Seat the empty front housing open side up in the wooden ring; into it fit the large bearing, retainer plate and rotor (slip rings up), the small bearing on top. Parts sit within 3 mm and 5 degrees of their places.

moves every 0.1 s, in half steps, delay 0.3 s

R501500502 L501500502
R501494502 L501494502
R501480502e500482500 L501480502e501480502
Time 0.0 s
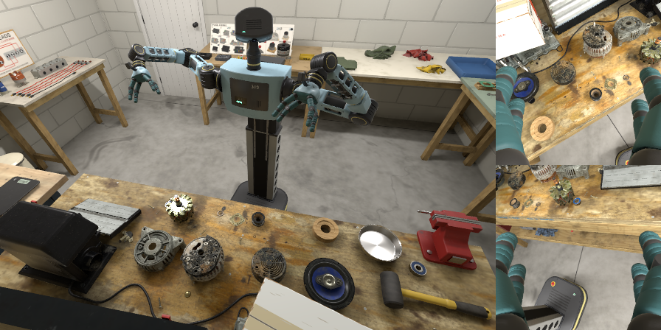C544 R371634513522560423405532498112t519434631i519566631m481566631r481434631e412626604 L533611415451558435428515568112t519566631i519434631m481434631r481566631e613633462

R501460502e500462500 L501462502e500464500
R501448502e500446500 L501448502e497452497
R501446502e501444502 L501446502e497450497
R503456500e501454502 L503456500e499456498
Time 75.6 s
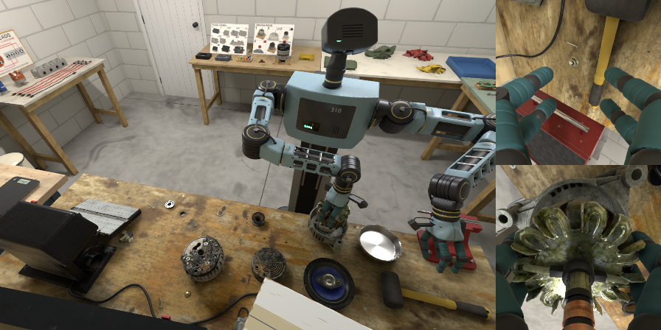C544 R572686377500600500432500427094t520445631i519555632m481556632r481444632e501624407 L631671323503585447512552584048t519532631i519469631m481469631r481531631e688616401

hold
hold
R498480507
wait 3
R500482506
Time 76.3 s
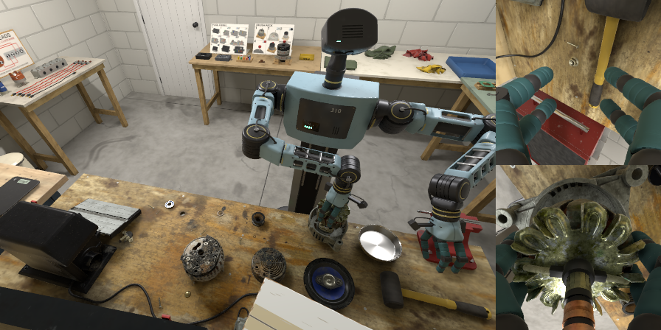C544 R572686377500600500432500427094t520445631i519555632m481556632r481444632e501624407 L631671323503585447512552584048t519532631i519469631m481469631r481531631e688616401

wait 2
R500484506
R500486503
R500488503
R500490503
R500490506
R500492506500500500500
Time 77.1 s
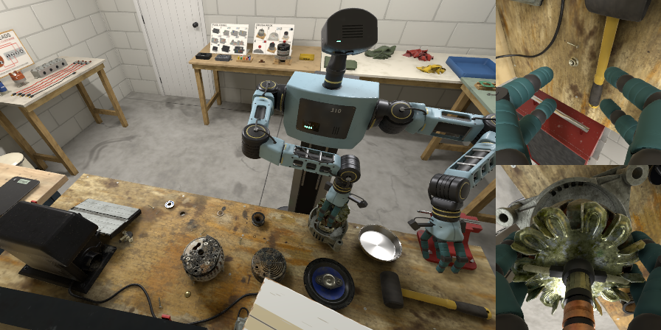C544 R572686377500600500432500427094t520445631i519555632m481556632r481444632e501624407 L631671323503585447512552584048t519532631i519469631m481469631r481531631e688616401

R500496506
R498498504
R498500504
hold
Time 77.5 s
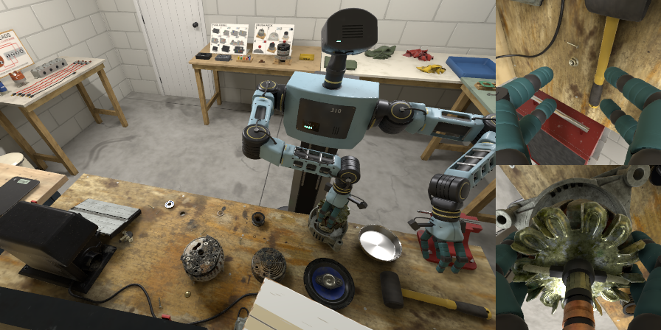C544 R572687377500600500432500427094t520445631i519555632m481556632r481444632e501625407 L631671323503585447512552584048t519532631i519469631m481469631r481531631e688616401

hold
R498486504
R498478504
R498476504
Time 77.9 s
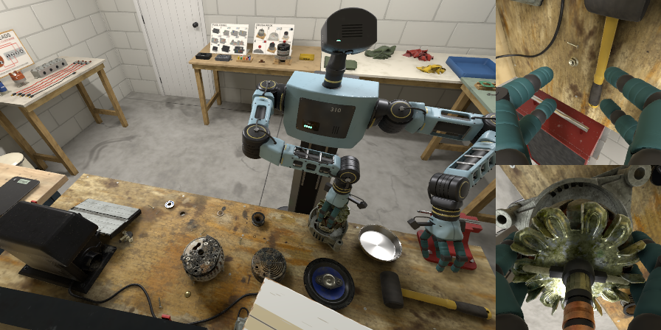C544 R572687377500600500432500427094t520445631i519556632m481556632r481444632e501625407 L631671323503585447512552584048t519532631i519469631m481469631r481531631e688616401

R498476504
hold
hold
hold
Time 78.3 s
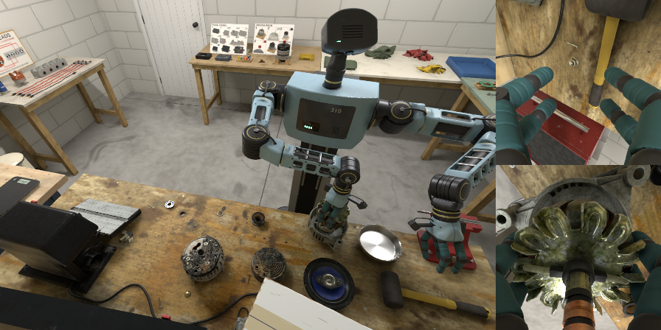C544 R572687377500600500432500427094t520445631i519555632m481556632r481444632e501625407 L631672323503585447512552585048t519532631i519469631m481469631r481531631e688616401

hold
R500484503
R498486504
R498490504
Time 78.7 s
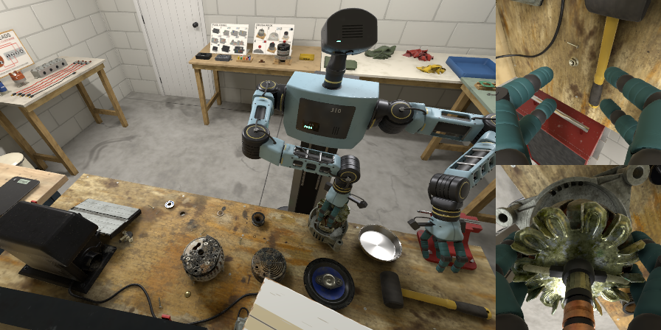C544 R572686377500600500432500427094t520445631i519555632m481556632r481444632e501624407 L631671323503585447512552584048t519532631i519469631m481469631r481531631e688616401

R498492507
R498496507
R498498507
hold
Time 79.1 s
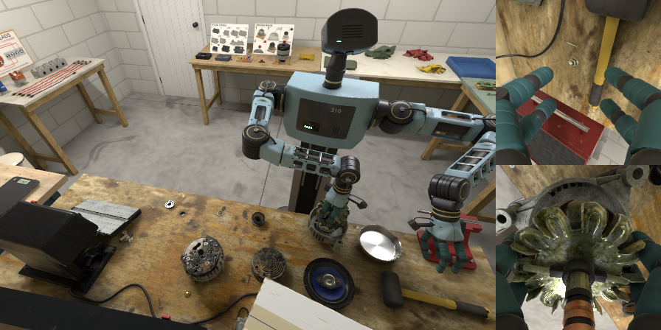C544 R572687377500600500432500427094t520445631i519555632m481556632r481444632e501625407 L631671323503585447512552584048t519532631i519469631m481469631r481531631e688616401

R498490504
hold
hold
hold
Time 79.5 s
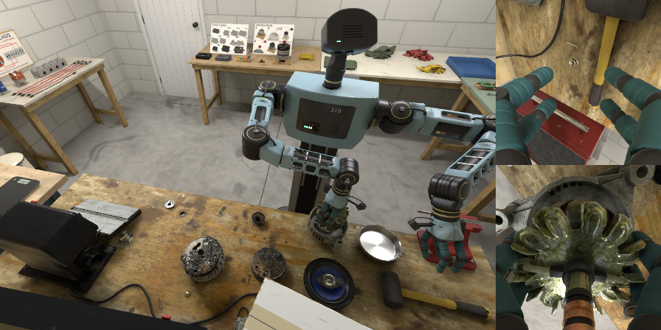C544 R572689377500600500432500427094t520445631i519555632m481556632r481444632e501626407 L631671323503585447512552584048t519532631i519469631m481469631r481531631e688616401

R500490506
R501496504
R501506504e507504499
R500510503e507506499
R498514504e507508499
R500514506e507508499
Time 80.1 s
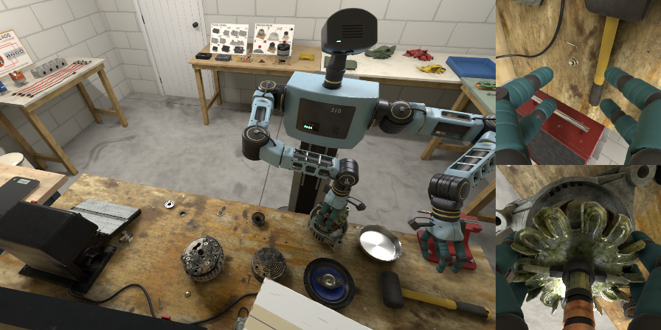C544 R572690377500600500432500427094t520445631i519555632m481556632r481444632e502627407 L631671323503585447512552584048t519532631i519469631m481469631r481531631e688616401

R500510506e509504498
R500506506e509504498
Re504502499
hold
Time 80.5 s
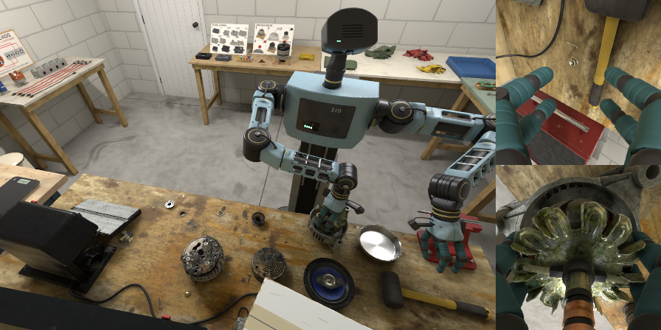C544 R572695377500600500432500427094t520445631i519555632m481556632r481444632e502629407 L631671323503585447512552584048t519532631i519469631m481469631r481531631e688615401

R498488504500500500500
R498488504
hold
hold
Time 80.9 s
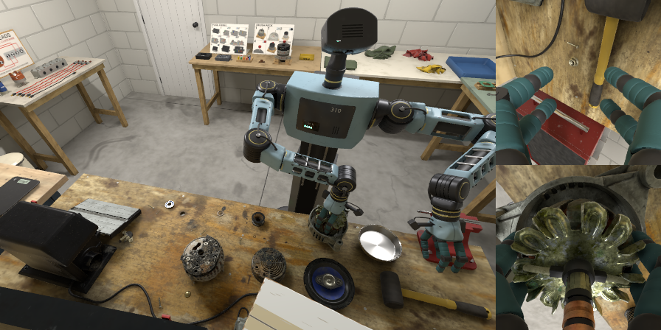C544 R572697377500600500432500427094t520445631i519556632m481556632r481444632e502629407 L631671323503585447512552584048t519532631i519469631m481469631r481531631e688616401

R498502504t499514502i500479502m500478502r500522502
Rt499500500i500499500m500499500r500499500
Rt500498500i500502500m500502500r500498500
Rt500496500i500504500m500504500r500496500
Rt500491500i500510499m500510499r500490498
Rt499486498i500513497m500513497r500486496
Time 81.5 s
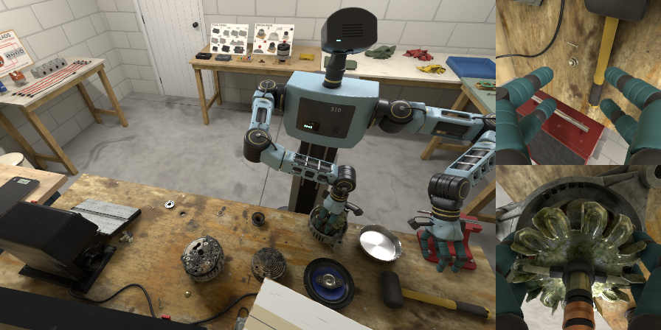C544 R572697377500600500432500427099t520443631i519558631m481559631r481441631e502630408 L631671323503585447512552584048t519532631i519469631m481469631r481531631e688616401

R498500504t499489498
Rt499495498i500505498m500504498r500496498
Rt499500499r500501500
Ri500499500m500498500r500502501
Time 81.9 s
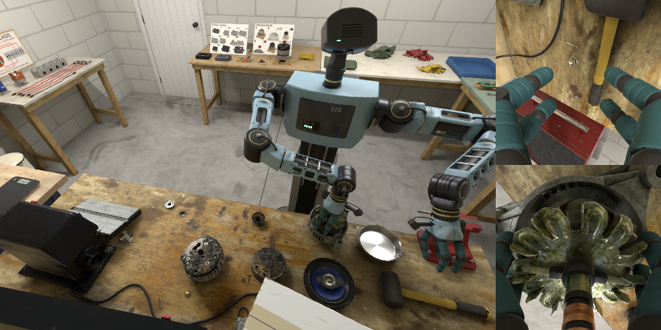C544 R572697377500600500432500427112t519430629i519569629m481570629r481429629e502630408 L631671323503585447512552584048t519532631i519469631m481469631r481531631e688616401

hold
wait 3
R500488503
R500466503e502478496
R500438503
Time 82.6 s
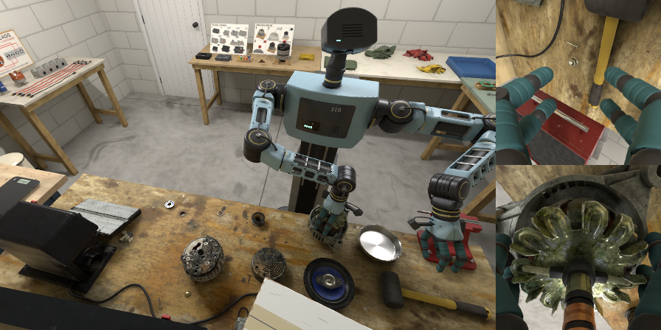C544 R572697377500600500432500427112t518430629i519570629m481570629r481430629e502630408 L631671323503585447512552584048t519532631i519469631m481469631r481531631e688616401

R497412503
R497396503
R497392503
R500402503
